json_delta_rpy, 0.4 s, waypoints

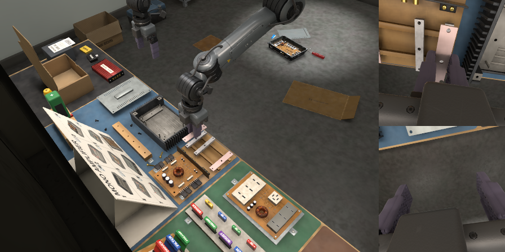R 109 -220 172, 0 0 -100, 0 -100 0, 94. L 222 181 77, 0 0 -100, -2 -100 0, 19. Base. Camera 645 706 868, -40 -53 -75, -74 66 -7

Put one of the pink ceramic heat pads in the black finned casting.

{"right": {"position": {"x": 0.0, "y": 0.2, "z": 0.1}}, "left": {"position": {"x": 18.5, "y": -154.1, "z": 7.7}, "rotation": {"roll": -0.4, "pitch": 0.0, "yaw": 1.0}, "grip": 0.16}}
